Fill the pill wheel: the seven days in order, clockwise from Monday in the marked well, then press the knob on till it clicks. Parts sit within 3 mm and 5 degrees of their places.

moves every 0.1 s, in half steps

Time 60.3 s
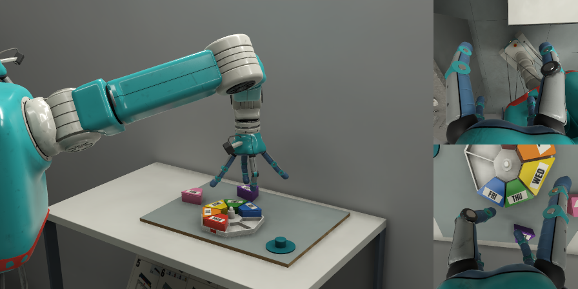C519 R517639591503600492471508595048t500469623i590500614m500531623r410500614e506555530 L369589590500600499600500509126t500573623i573500623m500427623r427500623e298549582

R504498535498394499500r496500497e497506528
R504496535498394499500i503500497e497504525
R504496535501392498500i503500497e497504520
R503498532500392500500i503500497r497500497
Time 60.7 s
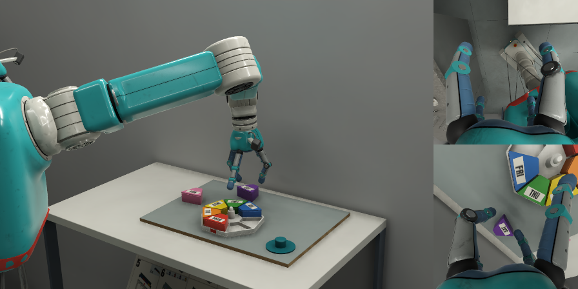C519 R517639600508600496411509544048t500469623i593500612m500531623r407500611e505557535 L369589590500600499600500509126t500573623i573500623m500427623r427500623e298549582

R503496532500394500500r497500497
R502498534501396498500
R505498531501402498500r498500498
R503498527501412498500
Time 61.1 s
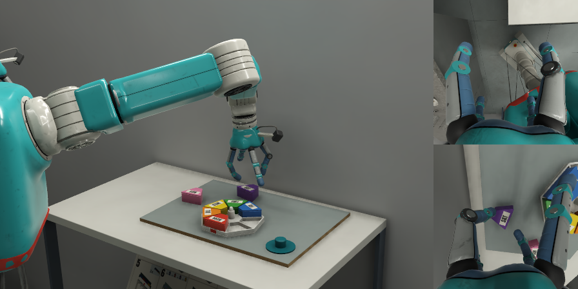C519 R518639607509600503405510469048t500469623i593500611m500531623r407500611e505558538 L369589590500600499600500509126t500573623i573500623m500427623r427500623e298549582

R503504520501434498500
R502512514501456498500r498500498
R500516507500478500500
R500516500r498500498
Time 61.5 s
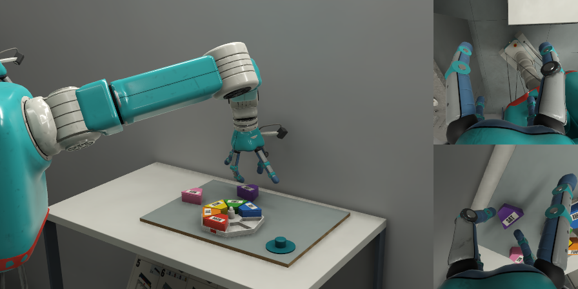C519 R518642611508599507422510438048t500469623i593500611m500531623r408500613e505560541 L369589590500600499600500509126t500573623i573500623m500427623r427500623e298549582

R500510497r498500498
R500502497501500498500
hold
R501496498500500500500
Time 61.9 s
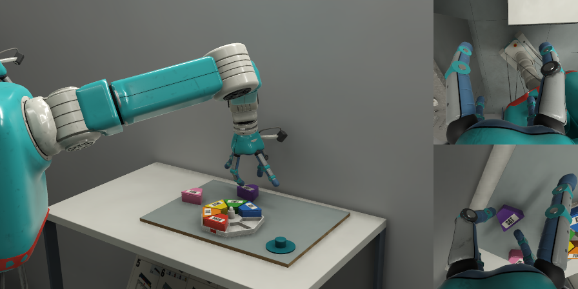C519 R518643611509599507423511438048t500469623i593500611m500531623r410500614e505561541 L369589590500600499600500509126t500573623i573500623m500427623r427500623e298549582

Rr496500497
hold
R498498499t500498500m500502500
R497508500r497500497
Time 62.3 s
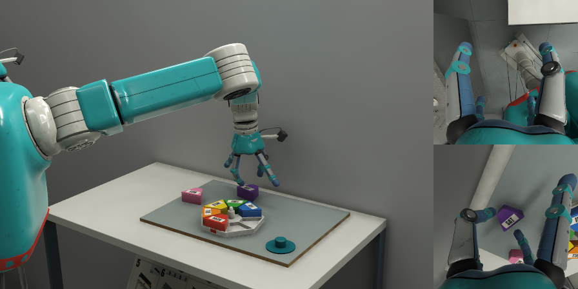C519 R518643611508599507423511438048t500469623i593500611m500531623r407500611e505561541 L369589590500600499600500509126t500573623i573500623m500427623r427500623e298549582

R496518499500498500500r497500497
R497524498r497500497
R498526499
R501520498
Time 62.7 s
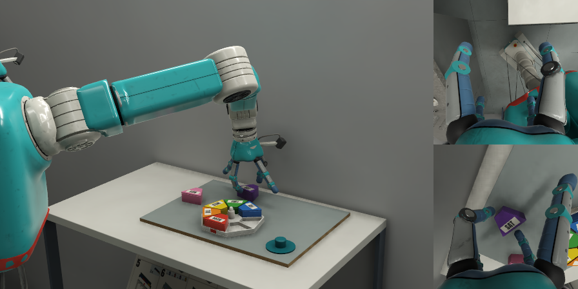C519 R518648611508599507423510437051t500468623i593500611m500532623r407500612e505563542 L369589590500600499600500509126t500573623i573500623m500427623r427500623e298549582

R501512498
hold
hold
hold
Rt500509500m500494500
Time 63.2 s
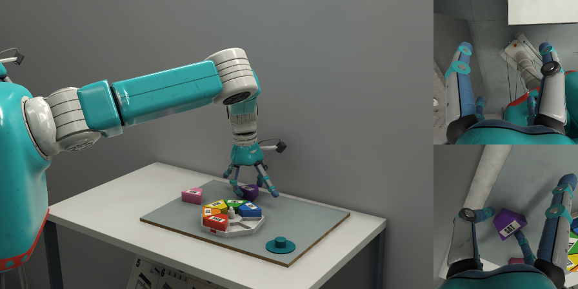C519 R518650611508599507423511437051t500468623i593500611m500532623r407500611e505563543 L369589590500600499600500509126t500573623i573500623m500427623r427500623e298549582

Rt500511500
Rt500505500m500494500
Rt500504500m500494500
Rt500503499i502500498m500494498r497500498
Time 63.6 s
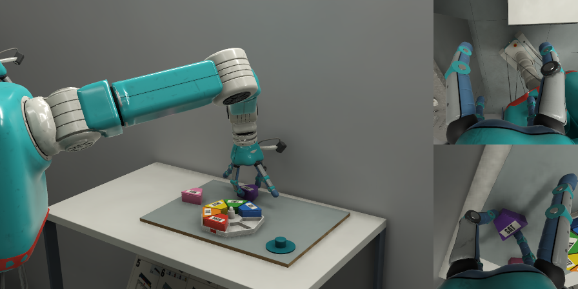C519 R518650611508599507423511437040t500475624i593500611m500528624r407500611e505563543 L369589590500600499600500509126t500573623i573500623m500427623r427500623e298549582

Rt500507497i499500500m500490496r500500499
Ri497500502r503500502
R498496499t500508497i497500503m500490497r505500504
R498488499i498500502r505500504
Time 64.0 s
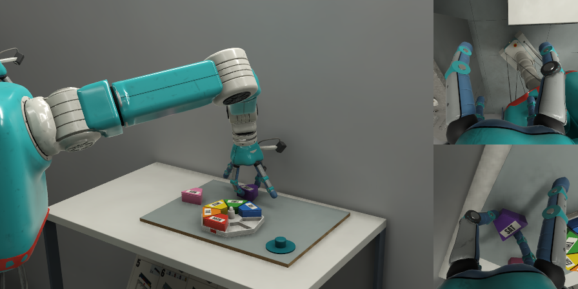C519 R518650611508599507423510437038t500476623i588500615m500527623r409500613e505563543 L369589590500600499600500509126t500573623i573500623m500427623r427500623e298549582

R501476498r505500504
R501460498i499500501r506500504
R500446497r506500504
R499442494500508500500
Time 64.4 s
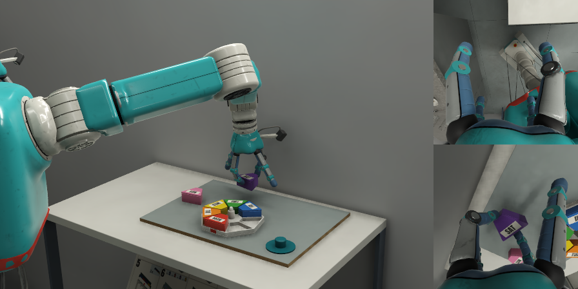C519 R518641611508599507423511438038t500476623i587500616m500528624r416500618e505561540 L369589590500600499600500509126t500573623i573500623m500427623r427500623e298549582

R497452490500524500500
R497468483500546500500i499500500m500489496r502500501
R499486474500568500500
R499496467500586500500
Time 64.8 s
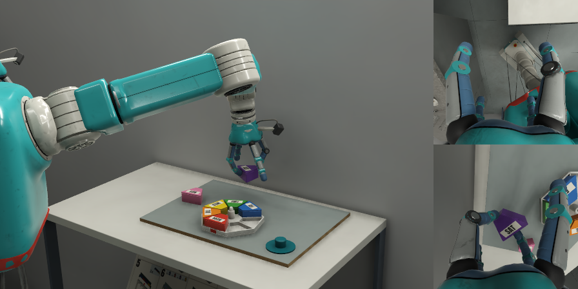C519 R518636607510599504407511466038t500476623i586500617m500527623r418500619e505558537 L369589590500600499600500509126t500573623i573500623m500427623r427500623e298549582

R497498463499600502500i496500502r502500501
R497498463500608500500i494500503r502500501
R497498463500608500500
R499498462500608500500
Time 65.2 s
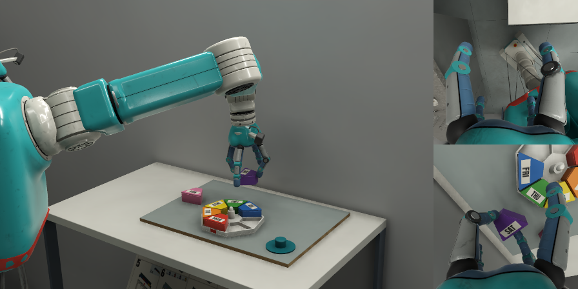C519 R517636599510599496409510541038t500476623i581500619m500527623r420500620e506556534 L369589590500600499600500509126t500573623i573500623m500427623r427500623e298549582

R500498460500610500500
R497498460500610500500
R497496460500610500500
R497498460499610502500
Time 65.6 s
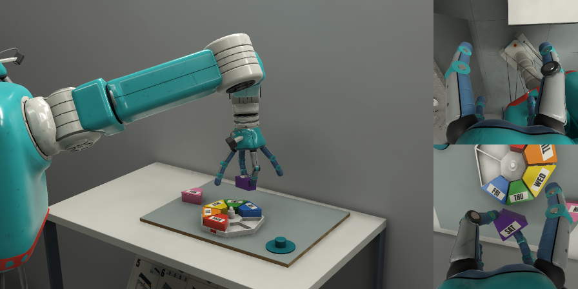C519 R516636590502599490479510597038t500476623i580500619m500527623r420500620e506554529 L369589590500600499600500509126t500573623i573500623m500427623r427500623e298549582

R500498460500608500500
R500498460500608500500
R499496462500610500500e500488463
R499498462500610500500
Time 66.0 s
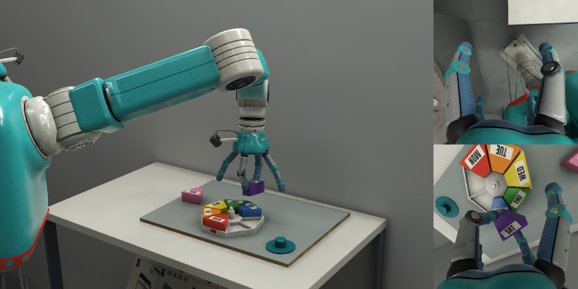C519 R516636582494599491556510583038t500476623i580500619m500527623r420500620e506552523 L369588590500600499600500509126t500573623i573500623m500427623r427500623e298549582

R497498460502612501500
R498498456500610500500
R498498459500608500500
R497498463500604500500
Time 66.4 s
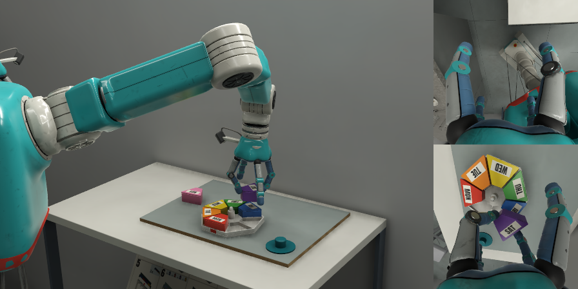C519 R516636573490599499599510514038t500476623i580500619m500527623r420500620e505548513 L369589590500600499600500509126t500573623i573500623m500427623r427500623e298549582

R499498464499596502500
R499500472499578502500
R498506479500556500500
R500512487500534500500
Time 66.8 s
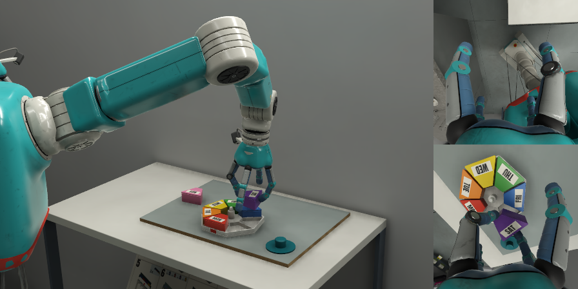C519 R515637568490599504592511463038t500476623i580500619m500527623r420500620e503545507 L369589590500600499600500509126t500573623i573500623m500427623r427500623e298549582

R500514493500514500500
R498510499
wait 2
R501498498
hold
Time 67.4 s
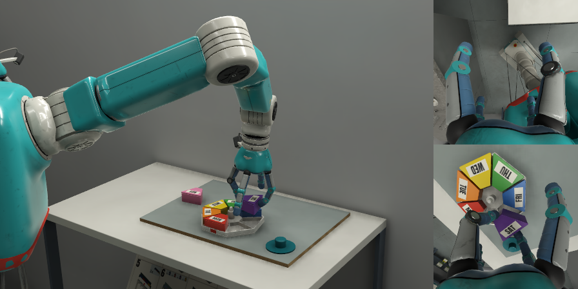C519 R515639567490599504591511460038t500476623i580500619m500527623r420500620e503545508 L369589590500600499600500509126t500573623i573500623m500427623r427500623e298549582

R498502499
R496510499500502497500
R497518498
R498522499500502497500
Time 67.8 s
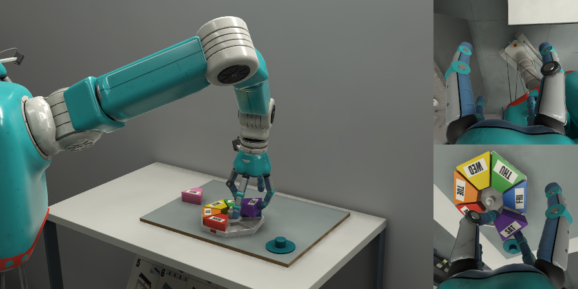C519 R515641567491600504591509459038t500476623i580500619m500527623r420500620e503545509 L369589590500600499600500509126t500573623i573500623m500427623r427500623e298549582

R500522497
R500520497
R500516500
R500514500
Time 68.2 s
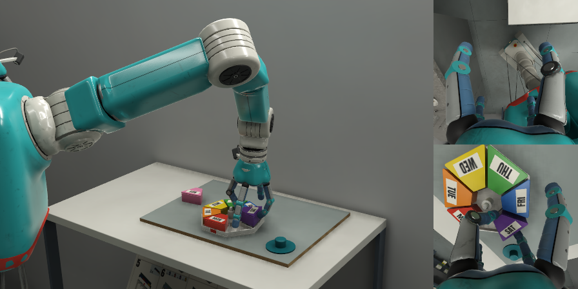C519 R515647567492600504591509459038t500476623i580500619m500527623r420500620e504547511 L369589590500600499600500509126t500573623i573500623m500427623r427500623e298549582

R500512500
R500510497
hold
R500500500
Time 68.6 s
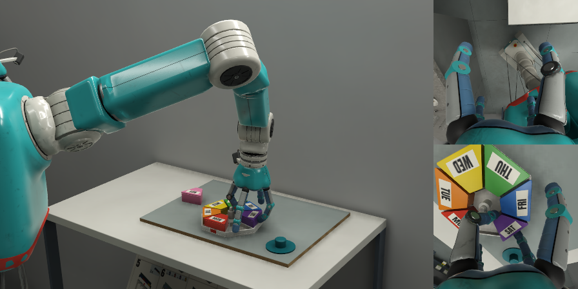C519 R515649567492600504591509458037t500476623i580500619m500527623r420500620e504547512 L369589590500600499600500509126t500573623i573500623m500427623r427500623e298549582

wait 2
Rt500505499m500492498r501500500
Rt500502499m500497499r501500500
Rt500499500m500501500r499500500
Rt500498500m500502500r499500500
Rt500497500m500503500
Rt500497500m500503500
Rt500497500i501500499r499500499
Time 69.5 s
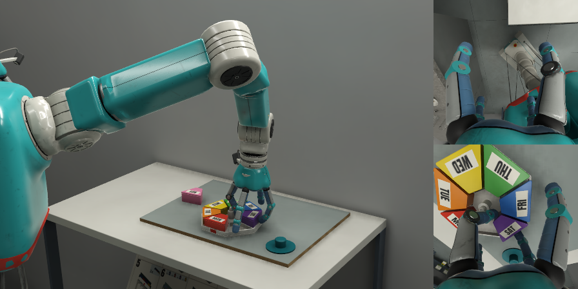C519 R515650567492600504591509458044t500473623i580500619m500530623r420500620e504547513 L369589590500600499600500509126t500573623i573500623m500427623r427500623e298549582

Rt500496500m500501500
R498496499
R498488499t500496500i501500500m500499500
R498476499
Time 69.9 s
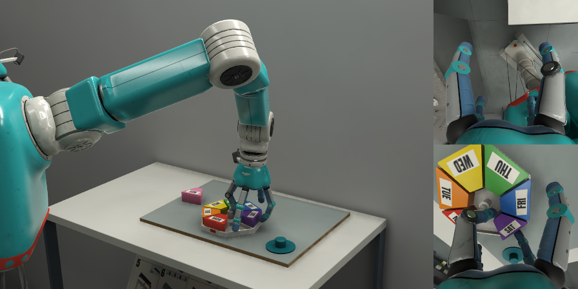C519 R515648567492600504591509459047t500470623i581500618m500531623r419500619e504547512 L369589590500600499600500509126t500573623i573500623m500427623r427500623e298549582

R498464499e495496479
R498456499500498500500i501500499r498500499
R498462503500484500500t500501500i508500495r492500495
R494470508500466500500t500501500i510500494r490500494
